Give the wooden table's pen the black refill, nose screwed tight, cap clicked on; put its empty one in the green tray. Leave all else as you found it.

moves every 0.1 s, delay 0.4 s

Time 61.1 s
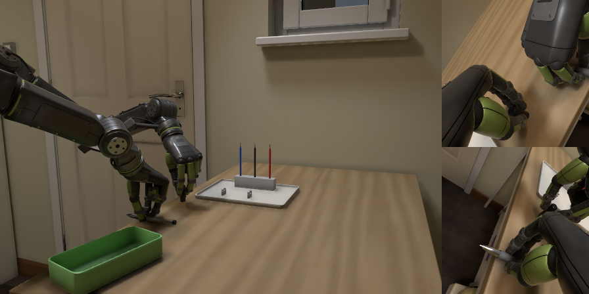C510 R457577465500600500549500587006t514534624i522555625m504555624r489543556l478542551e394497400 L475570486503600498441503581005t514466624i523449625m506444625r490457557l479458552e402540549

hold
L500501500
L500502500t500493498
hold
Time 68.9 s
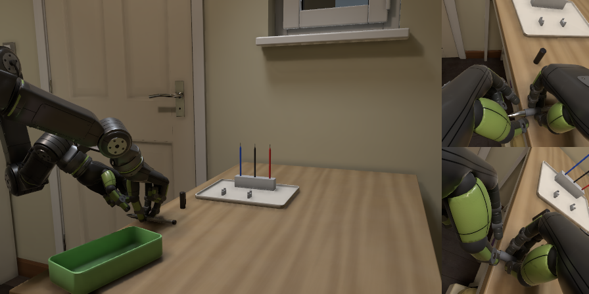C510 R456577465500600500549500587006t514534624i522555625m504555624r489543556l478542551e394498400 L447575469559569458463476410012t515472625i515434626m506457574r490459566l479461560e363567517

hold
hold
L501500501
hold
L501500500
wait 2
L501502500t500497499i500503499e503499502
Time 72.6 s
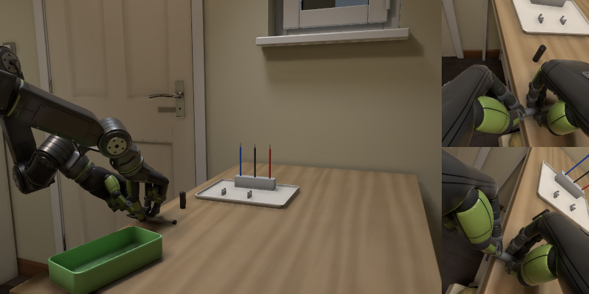C510 R456577465500600500549500587006t513534624i522555625m504555624r489543556l478542551e394498400 L448577469560568457463476410000t516458624i517451625m506457568r490459561l479460555e365567520

L501512498490500505500t500481492i503519491e506498514
L501513498488501506500t500480491i503520490r500499499e507498517
L501513498488501507500e506498516
L501513498489501507500t501478490i504521489m500500499r500499499e502499512
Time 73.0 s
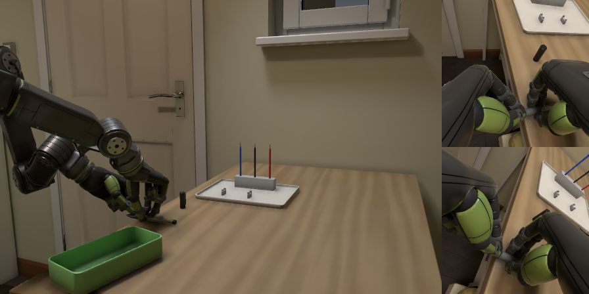C510 R456577465500600500549500587006t513534624i522555625m504555624r489543556l478542551e394498400 L448578469560568457464475410000t517458624i518452625m506457568r490459561l479460555e365567520

L501513498489501507500t501477489i504522488l500500499e502499512
L500513497488501508500t501475488i504523487m500500499e503498514
L500513496488501508500t502474487i505523487m500500499r500500499e500498511
L500512496488501507500t502473486i505524486m500500499e496500507
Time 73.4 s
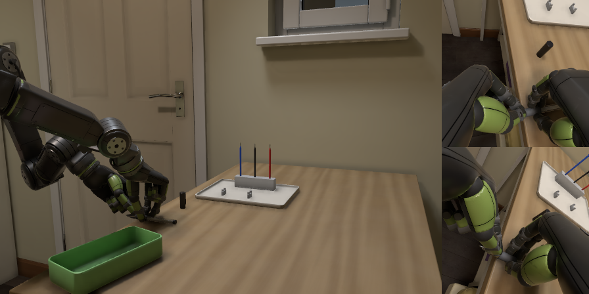C510 R456577465500600500549500587006t513534624i522555625m504555624r489543556l478542551e394498400 L448578470556562445466457417000t517458624i518452624m506456567r490458559l478460554e368566527

L500512495488501507500t502471486i505525486m500500499l501499499
L500512494489501507500t502470485i505526484m500500499
L499511495489501507500
L499510495489501507500t502468483i506527483m500500499r500499499e489503497
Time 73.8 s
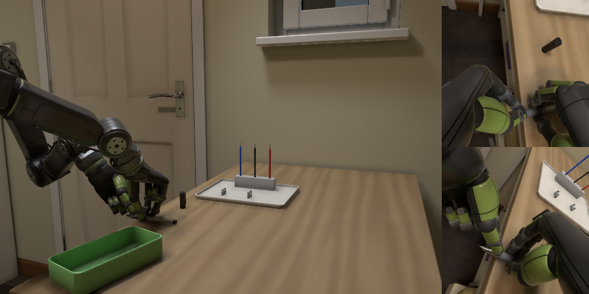C510 R456577465500600500549500587006t513534624i522554625m504555624r489543556l478542551e394498400 L448579470551555434469440426000t517459624i518453624m506456566r490458558l478460553e369565533

L500510495489500506500
L499509494493500504500t502466482i506528482r500499499l500500499
Lt502465481i506529481m500500499r500500499
Lt502464480i506530480
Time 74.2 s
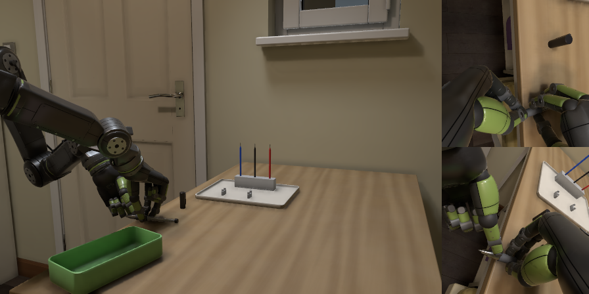C510 R456577465500600500549500587006t512534624i521553625m504555624r489543556l478542551e394498400 L448579470546546424474425439000t518460624i518454624m506456565r490458558l479459552e366566535

hold
L499506495501501502500
L500503498
L502499501t502465481i506529480m500499499r499499499
L503495505t500474488i504520488m500500502r500500501l500500501
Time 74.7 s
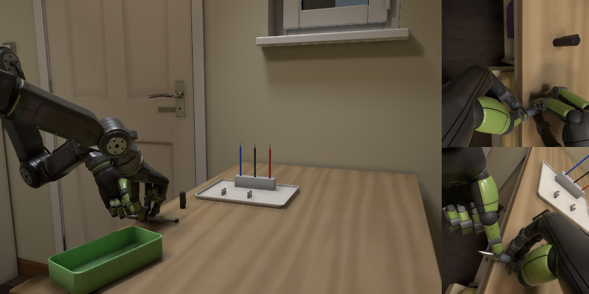C510 R456577465500600500549500587006t512534624i521553625m504555624r489543556l478542551e394498400 L448580470545540420477419446000t518460624i518454624m506456564r490457557l478459551e363566535

L504492508503500500500t498491496i500503497m500500506r500500504l501503503
L502491504511500496500t497513501i497480502m500501510r500504507l501503506
L498492497519500492500t499515501i498482501m500501508r500502507l500502507
L497493492524500491500l500499504
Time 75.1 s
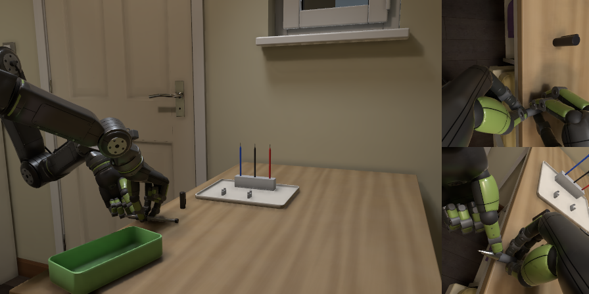C510 R456577465500600500549500587006t512534624i521553625m504555624r489543556l478542551e394498400 L448579470544541420477419446000t518460624i518454624m506455563r490457557l478459551e364566535

L498494492525500490500m500500502r500500502l500499503e517497487
L498495492525500490500r500500502e516496488
L498496494524499491500e514496488
L498497495518499493500
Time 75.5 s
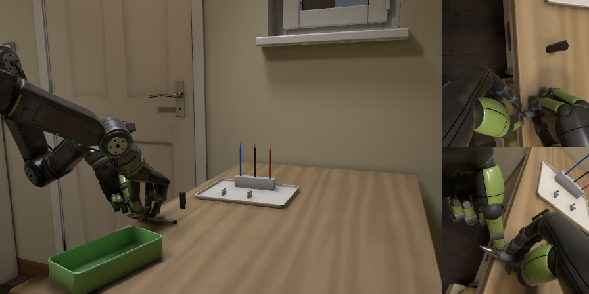C510 R457577465500600500549500587006t513534624i522554625m504555624r489543556l478542551e394497400 L449577472547550427473430434004t515466624i515439626m506456572r490460563l479462557e367566534

L499499497512500495500
L500499498506500497500
L500500499502500499500
hold
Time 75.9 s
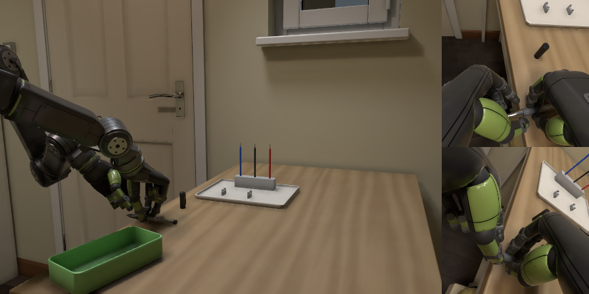C510 R457577465500600500549500587006t513534624i522554625m504555624r489543556l478542551e394497400 L448575470556566450465464413013t515473624i515434625m506456574r490460566l479461560e374564529

hold
L501502500t500496500i500504500
L501505501t500492498i501507498m500500499r500500499l500500499
L501506501t500497500i500504500m499500500r500500499
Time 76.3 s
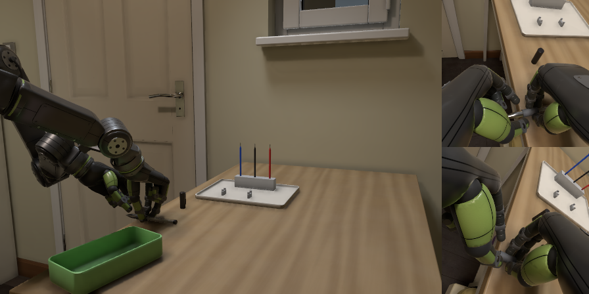C510 R457577465500600500549500587006t513534624i522554625m504555624r489543556l478542551e394497400 L448575469559569458464476410013t515473624i515434625m506456574r490460566l479461560e375564527

L501505500t500492498i501507498m500500499
L500503500t499501501i499499501m500500501r500500501
Lt500494498i500505498m500500499r500500499
Lt500504501i499497501m500500501r500500501l500500501
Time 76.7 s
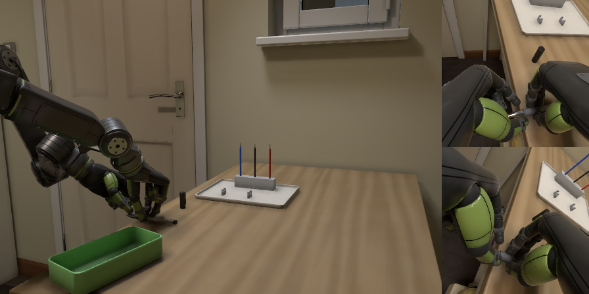C510 R457577465500600500549500587006t513534624i522554625m504555624r489543556l478542551e394497400 L448576469559569458464476410006t515468624i516438624m506456574r490460566l479461560e375564527

hold
Lt500500501i500500501r500500501
Lt500497501i500503501
Lt500495500
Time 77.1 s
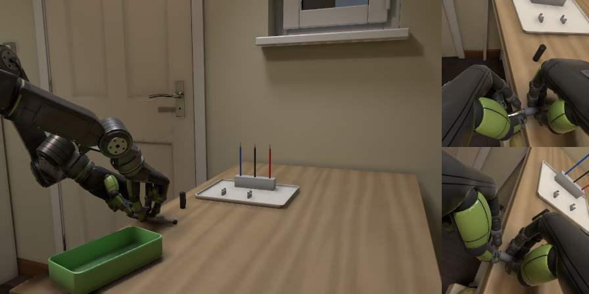C510 R457577465500600500549500587006t513534624i522554625m504555624r489543556l478542551e394497400 L448578469559569458464476410000t515464623i516442624m506456574r490460565l478461559e374564527

Lt500495500i501504500
Lt500495500i501506500
Lt500496500i501506500
Lt499500500
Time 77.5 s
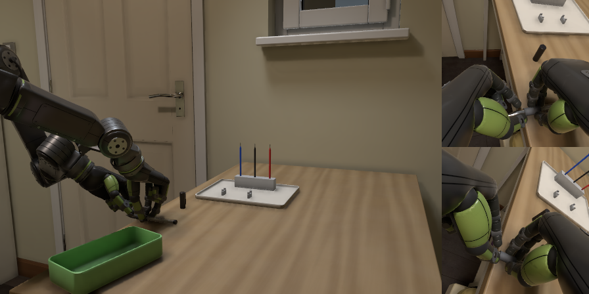C510 R457577465500600500549500587006t513534624i522554625m504555624r489543556l478542551e394497400 L448578469559569458464476410001t515465625i516441626m506456575r490460566l478461560e375564527

Lt500493497i501507497m500500499r500500499l501500499
Lm500500497r500500497l501500498
Lt500490497i501508497l501500497
Lm500500497r500500497
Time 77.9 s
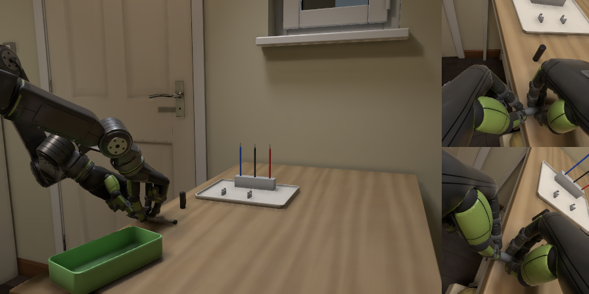C510 R457577465500600500549500587006t513534624i522554625m504555624r489543556l478542551e394497400 L448577469559569458464476410000t516461625i517446626m506456575r490460566l478461560e375564527

Lt500492498i501507498m500500497r500499498l500500498
L500503499t500492497i501508497r500499498l500499498
L500505499t500491497i501509497m500500498
L500506499t501489496i502510496r500500499
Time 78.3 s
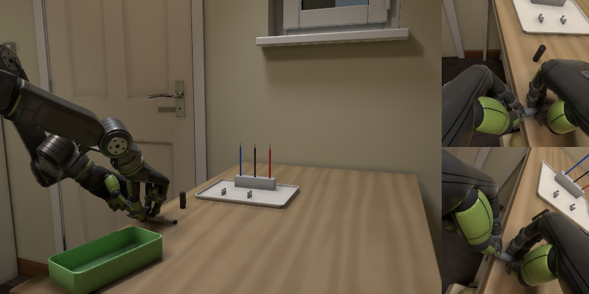C510 R457577465500600500549500587006t513534624i522554625m504555624r489543556l478542551e394498400 L448577469559568458464476410000t516457623i517450625m506456572r490460564l479461558e375564527

L500507498i502511495
L500507498t500487495i502512494
Lt499486495i502513494
Lt500485494i503515494
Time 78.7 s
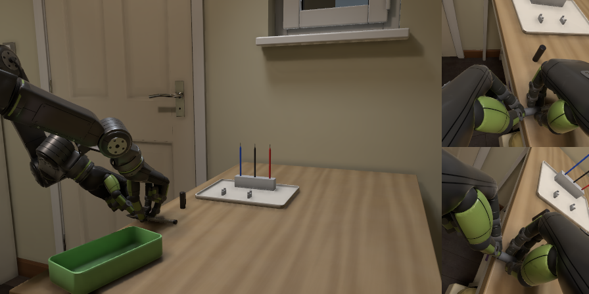C510 R457577465500600500549500587006t513534624i522554625m504555624r489543556l478542551e394498400 L448577469560568458463476410000t516457624i517450625m506456569r490459561l479460556e374564527

Lt500484493i503516493m500500499r500499499l500500499
L500507499500500502500t500483493i503517492
L500510499495500504500t500482492i503518491
L501513499490500505500t500481492i503519491m500500499
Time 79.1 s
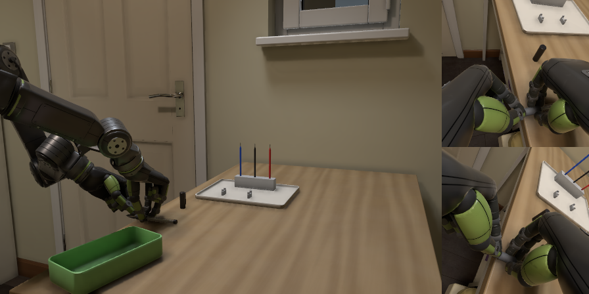C510 R457577465500600500549500587006t513534624i522554625m504555624r489543556l478542551e394498400 L448578469560568458463476410000t517457624i517450625m506456569r490459561l479460555e374564527

L502513499489501506500t499479491i502520490r499500499l500500499e495501508
L502513499489501507500e496501508
L502513499489501507500t500477489i503521489m500500499e494502506
L501513498488500507500t500475488i503522488r500500499e493502505
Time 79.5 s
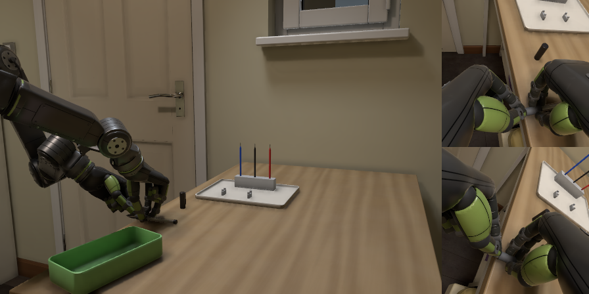C510 R457577465501600500549500587006t512534624i521554625m504555624r489543556l478542551e394498400 L448578469558566452465468412000t518457624i518451625m506456568r490458560l479460555e372565528

L501513498488500507500
L501513498489501507500t501473487i504524487m500500499l501499499
L501513497489501507500
L500513496489500507500t501471485i505525485r500499499
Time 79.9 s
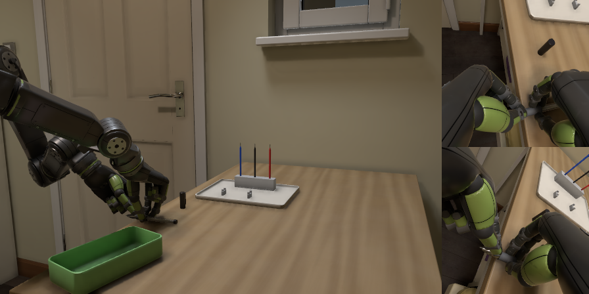C510 R457577465501600500549500587006t512534624i521554625m504555624r489543556l478542551e394498400 L448578470554561442466452419000t518458624i518452625m506456567r490458559l478460554e371565531

L500512496489500507500
L500512496489501507500t501469484i505526484m500499499r500499499l500500499
L499511495489501507500t502467483i506527484
L499511494490501507500t502466482i506528483m500499499r500500499
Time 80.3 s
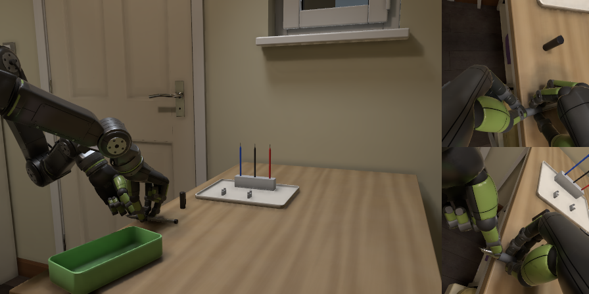C510 R457577465501600500549500587006t512534624i521553625m504555624r489543556l478542551e394498400 L448579470549551430471434431000t518459625i518452624m506456566r490458559l479459553e368566534

L499510494494501505500t502465481i506529482m500500499r500500499e498500502
hold
Lt502463479i507530480m500500499r500499499l500500499
hold
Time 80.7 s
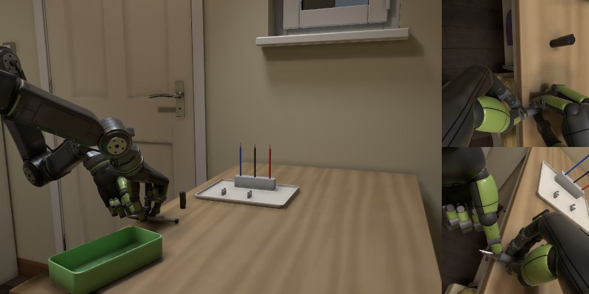C510 R457577465500600500549500587005t511534624i521553624m504555624r489543556l478542551e394498400 L448579470545542421476421444000t518459625i518453624m506455565r490457558l478459552e365566536

L499507495
L500503498
L501499501t502464480m500500499
L503496505t500474487i504520488m500501502r500501501l500500501
L503493508501500499500t498490496i501505497m500501507r500502506l501502505
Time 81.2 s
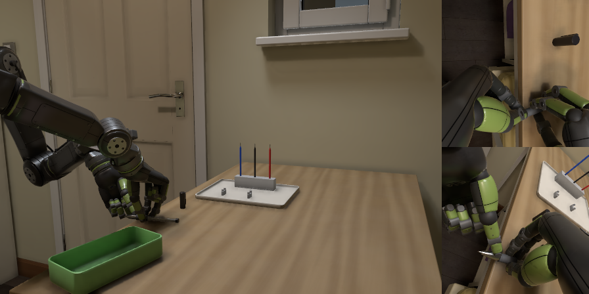C510 R457577465500600500549500587005t511534624i521553624m504555624r489543556l478542551e394498400 L448580470545540420477419446000t519459625i518453624m506455564r490457557l478459551e365566537

L500492508506500492500t497514501i497481502m500500508r500502508
L495492505512501486500t498518501i498482501m500500506r500502507l501502507
L492494501516501482500t499515501i498486500m500500505r500501505e491501507
L492495499517501480500m500500502r500500502l500500503
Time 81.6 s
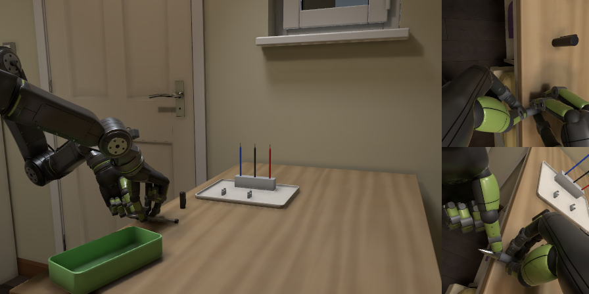C510 R457577465500600500549500587006t512534624i521554625m504555624r489543556l478542551e394498400 L449579471544542420478419445000t518458624i517452625m506455563r490457557l478459551e366565537

L492496499517501480500i500499500m500500502r500500501
L492496499517501480500
L492498498517501481500
L494501498517501481500e492500503
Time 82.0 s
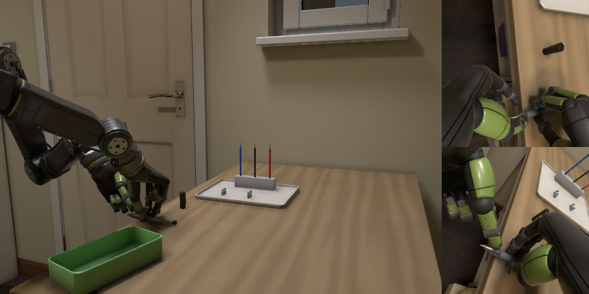C510 R457577465500600500549500587006t513534624i522555625m504554624r489543556l478542551e394498400 L447576473551545426463434434011t515471625i515435626m507456572r490460565l479461559e364565540

L495502498518501481500e494500503
L496502499518501481500e495500501
L495503498518500481500e496500500
L495503498518500481500e499500500
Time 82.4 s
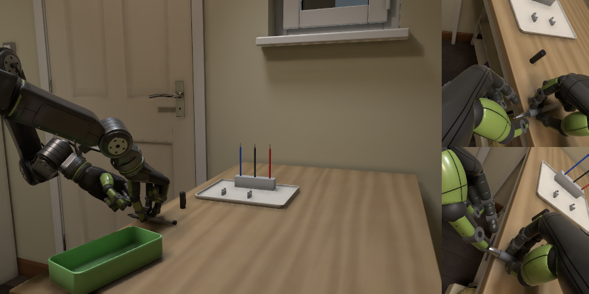C510 R457577465500600500549500587006t513534624i522555625m504554624r489543556l478542551e394498400 L444575473563546437446467423013t515473624i515433626m507456574r490460566l479461560e358566541

L496503498517501481500
L496503498518501481500
L496503498518501481500
L496503498518501481500
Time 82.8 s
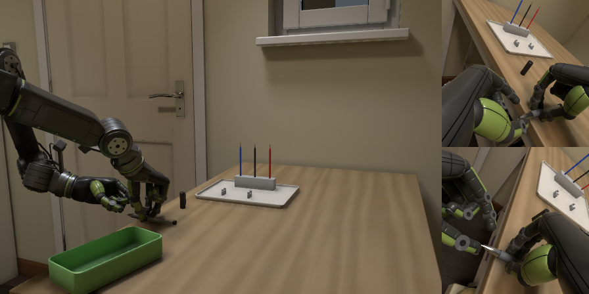C510 R457577465500600500549500587006t513534624i522555625m504554624r489543556l478542551e394498400 L442576473575541448441506420013t515473624i515433626m507456574r490460566l479461560e356566542

L496504499518501481500
L496504499517501481500
L496504499517501481500
L496504498518500482500
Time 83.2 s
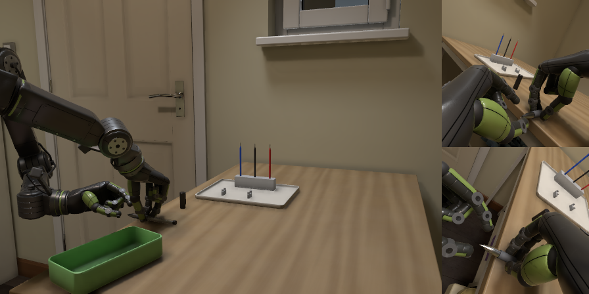C510 R457577465500600500549500587006t513534624i522555625m504554624r489543556l478542551e394498400 L440577472584531456447543427013t515473624i515433626m507456574r490460566l479461560e357566542

L496504499518500482500
L497504499517501483500
L498503499513501487500
L499502500508500491500
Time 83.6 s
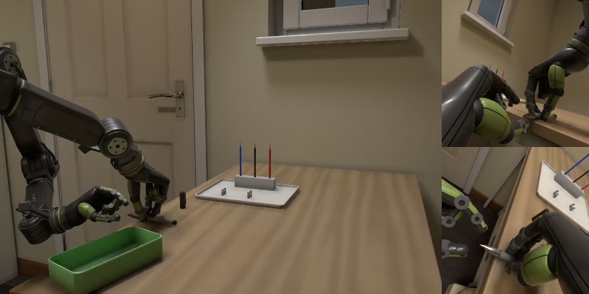C510 R457577465500600500549500587006t513534624i522555625m504554624r489543556l478542551e394498400 L439578472591516461463574444013t515473624i515433626m507456574r490460566l479461560e360566542

L499501500504500495500
hold
hold
hold
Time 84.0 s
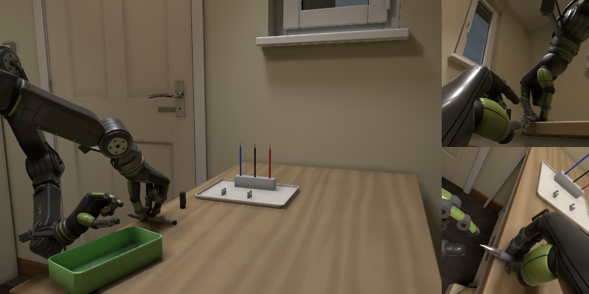C510 R457577465500600500549500587006t513534624i522555625m504554624r489543556l478542551e394498400 L437580472593501463485593466013t515473624i515433626m507456574r490460566l479461560e365565540

Lt500501500i500498500m500500501
Lt500509502i500488502m499499510
Lt500523502i502476502m498488533
Lt500532499i506468499m497458547
Lt500530497i506475497m498443539
Li506484496m502451517
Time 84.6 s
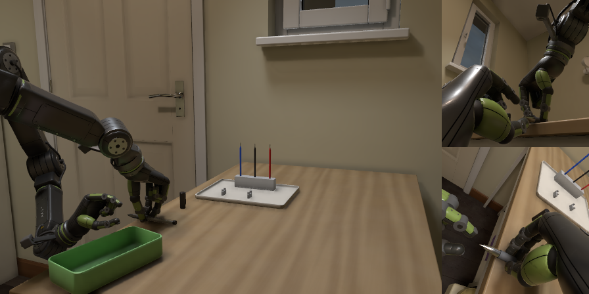C510 R457577465500600500549500587006t513534624i522555625m504554624r489543556l478542551e394498400 L437580472593499463488594468013t515473624i515433626m507456574r490460566l479461560e365565540

Li504493498
Lm502490499
hold
Le504499501
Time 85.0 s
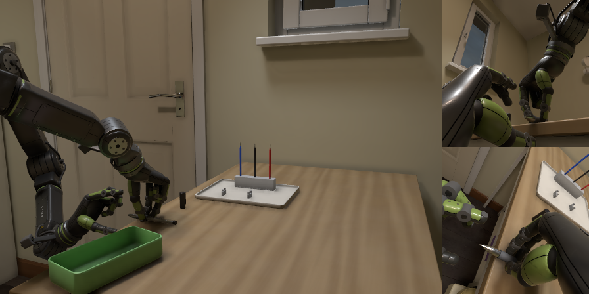C510 R457577465500600500549500587006t513534624i522555625m504554624r489543556l478542551e394498400 L437580472593500463488594468088t515507624i521398625m504410626r490460566l479461560e365565540

Le511497503
L501499499e517494503
Le520493502
L500500499e520492501
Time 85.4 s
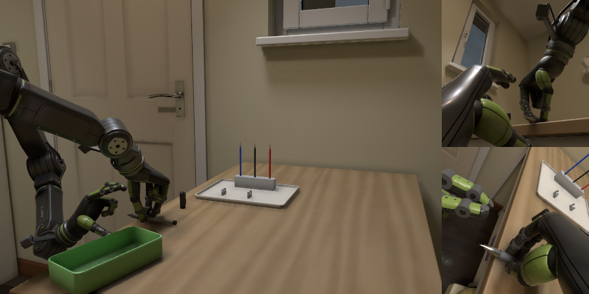C510 R457577465500600500549500587006t513534624i522555625m504554624r489543556l478542551e394498400 L437580472593500463488594468096t515512623i524394624m506394625r490460566l479461560e365565540

Le519492500
L500500500503501499500t500490501i500508501m500506500e519491502
L502500501518503493500t500484501i500516501m500512500e520487513
L504499503535504485500t500485501i500515501m500512500
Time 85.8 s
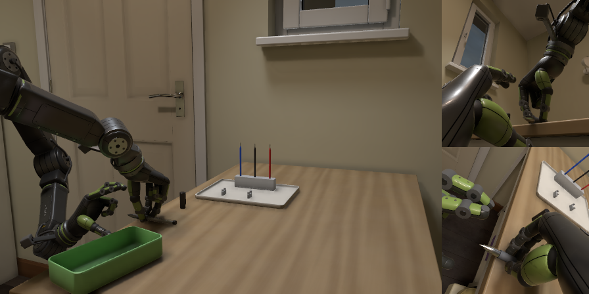C510 R457577465500600500549500587006t513534624i522554625m504554624r489543556l478542551e394498400 L437580472593499463488594468096t515512623i524394624m506393625r490460566l479461560e372563541

L504499503543503482500t500488500i500512500m500512500
L502500501544501481500t500487500i500512500m500512500
L501500499543501480500t500486500i500512500m500512500
L501499499543500480500t500488500i500512500m500512500
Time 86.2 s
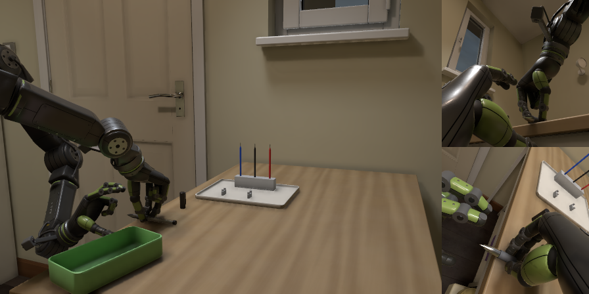C510 R457577465500600500549500587006t513534624i522555625m504555624r489543556l478542551e394498400 L437580472592500461492597479087t515503624i524403625m506399625r490460566l479461560e381559543

L501499499543500480500t500490500i500512500m500512500
L501499499544500480500t500491500i500511500m500512500
L501498499544500481500t500493500i500505500m500511500
L501498499542500481500t500497500i500504500m500505500
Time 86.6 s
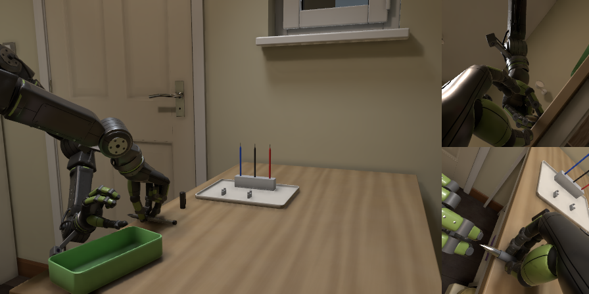C510 R457577465500600500549500587006t513534624i522555625m504554624r489543556l478542551e394498400 L439580473591500459523584550051t515484624i524421625m506417625r490460566l479461560e389546559

L501498499537501483500t500500499m500501500
L501499499532500486500t501495499i499505499m500502499r500500499l500500499e499486513
L501499499529500487500t500501500i500501500m500501500r499500500l501500500
L501498499527500488500t500495499i500502499m500503499r500500499l500500499e498495506
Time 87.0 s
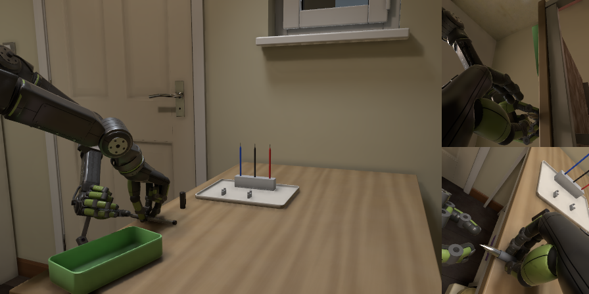C510 R457577465500600500549500587006t513534624i522554625m504554624r489543556l478542551e394498400 L439580473591500459538535586029t515475625i524432625m506430626r490460566l479461560e391537568

L500498498524500489500t501491498i500504499m500505499r500500497l500499498e508490501
L500499498523500490500t500499500i500499500m500501500r501500500l500500501e518484496
L502499499524500489500t500503501i500497501r500500501l500500501
L501500499528500487500
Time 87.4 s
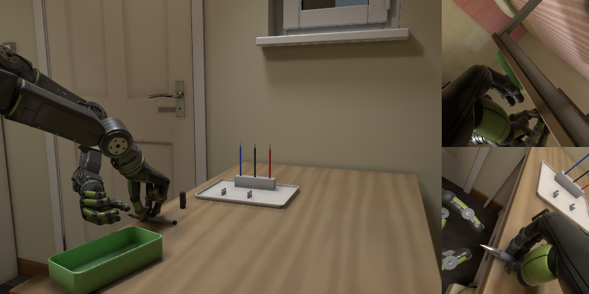C510 R457577465500600500549500587006t513534624i522554625m504554624r489543556l478542551e394498400 L439580473591500459540480589023t515472624i523436625m506433625r490460566l479461559e391531574

L501500499531499486500
L501500499535499485500e533482472
L500501499540499483500
L500500499543499481500
